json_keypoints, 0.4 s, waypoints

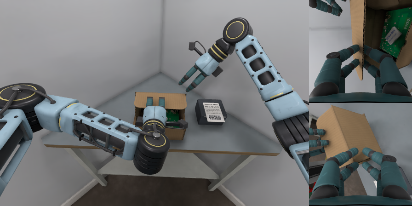R 563 -94 248, -7 55 -83, 87 -38 -32, 8, tips 19 -12 131, 19 12 131, -19 12 131, -19 -12 131. L 468 16 227, 92 -1 -38, -38 0 -92, 0, tips 19 6 130, 19 -9 131, -19 -9 131, -19 6 130. Base. Head 3 47. Camera 133 3 601, 68 4 -73, 5 -100 0
{"right": {"points": [571.3, -159.7, 348.1, 550.9, -88.7, 252.5, 574.9, -99.1, 243.6], "thumb": [18.6, -11.8, 131.2], "index": [18.6, 12.0, 131.1], "middle": [-18.6, 11.7, 131.1], "ring": [-18.6, -11.9, 130.8]}, "left": {"points": [356.8, 16.5, 273.4, 463.7, 15.8, 218.1, 471.4, 15.7, 236.6], "thumb": [18.7, 6.2, 129.9], "index": [18.6, -9.1, 131.1], "middle": [-18.6, -9.0, 131.1], "ring": [-18.6, 6.1, 130.2]}, "base": [0.0, 0.0, 0.000], "head": [0.054, 0.819]}

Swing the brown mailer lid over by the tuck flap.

{"right": {"points": [578.7, -110.5, 321.2, 552.2, -40.3, 226.5, 576.8, -50.1, 216.5], "thumb": [18.6, -12.6, 131.0], "index": [18.6, 12.2, 131.2], "middle": [-18.6, 11.8, 131.2], "ring": [-18.6, -12.2, 130.9]}, "left": {"points": [335.2, 16.8, 239.2, 446.2, 16.1, 192.6, 452.4, 16.0, 211.6], "thumb": [18.6, -1.5, 126.3], "index": [18.6, 3.0, 126.1], "middle": [-18.6, 3.1, 126.1], "ring": [-18.6, -8.2, 122.1]}, "base": [0.0, 0.1, 0.000]}
